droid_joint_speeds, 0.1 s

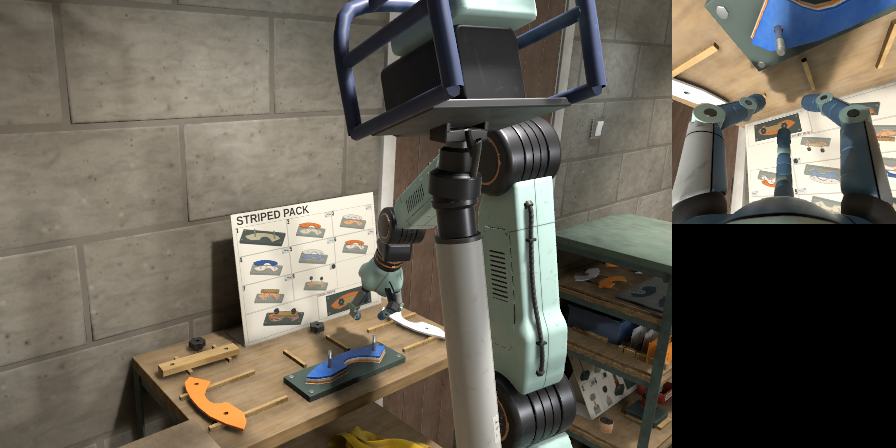R joints 23 -10 127 10 24 -56, 392 -160 953, 43 -17 -88, 83 47 31, 46, tips 0 -32 147, 27 15 147, -27 15 147. Torso joints 140. Base. Camera -340 767 1480, 64 -72 -27, -74 -67 2

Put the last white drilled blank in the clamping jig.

[0.40, 0.37, -0.23, 0.33, 0.04, -1.87, 0.67, 0.000, 0.000, 0.000, 0.000, 0.000, 0.000, -0.010, 0.001, -0.001, 0.000, 0.000, 0.000, 0.00]
